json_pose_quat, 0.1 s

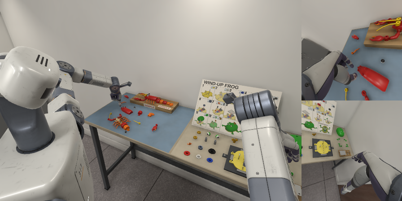R 633 -129 289, 0 0 -100, 100 0 0, 96, tips 15 -12 123, 21 106 124, 4 106 125, -13 107 122, -28 104 102. L 313 769 53, 5 -7 -100, -2 -100 7, 9, tips 15 -29 124, 15 -64 125, 7 -43 74, -10 -40 66, -21 -39 59. Base. Camera 228 -386 685, 24 85 -48, 96 -29 -3
{"right": {"position": [0.633, -0.129, 0.289], "rotation": [0.000, 0.707, 0.707, 0.000], "gripper": 0.096, "thumb": [0.015, -0.012, 0.123], "index": [0.021, 0.106, 0.124], "middle": [0.004, 0.106, 0.125], "ring": [-0.013, 0.107, 0.122], "little": [-0.028, 0.104, 0.102]}, "left": {"position": [0.313, 0.769, 0.053], "rotation": [0.036, 0.999, -0.009, 0.024], "gripper": 0.009, "thumb": [0.015, -0.029, 0.124], "index": [0.015, -0.064, 0.125], "middle": [0.007, -0.043, 0.074], "ring": [-0.010, -0.040, 0.066], "little": [-0.021, -0.039, 0.059]}, "base": [0.000, 0.000, 0.000]}

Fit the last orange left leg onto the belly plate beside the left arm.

{"left": {"position": [0.321, 0.833, 0.051], "rotation": [0.014, 1.000, 0.013, 0.007], "middle": [0.006, -0.043, 0.073]}}
